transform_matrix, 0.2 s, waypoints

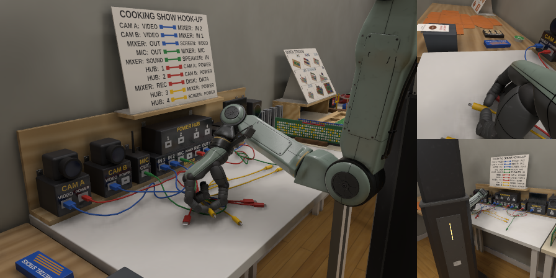R 359 -212 23, -1 45 -89, 100 -1 -1, 0, tips 23 43 129, 25 67 132, 8 53 79, -14 51 70. Base. Camera 624 500 426, -33 -90 -27, -94 35 -1
matrix: 0.016 1.000 -0.006 0.359 0.891 -0.012 0.454 -0.212 0.454 -0.013 -0.891 0.023; gripper: 0.000; thumb: 0.023 0.043 0.129; index: 0.025 0.067 0.132; middle: 0.008 0.053 0.079; ring: -0.014 0.051 0.070
base: 0.000 0.000 0.000

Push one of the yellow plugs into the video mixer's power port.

matrix: 0.054 0.998 0.013 0.361 0.889 -0.055 0.455 -0.213 0.455 -0.013 -0.890 0.026; gripper: 0.001; thumb: 0.024 0.055 0.123; index: 0.027 0.055 0.125; middle: 0.008 0.053 0.078; ring: -0.014 0.051 0.069
base: 0.000 0.000 0.001
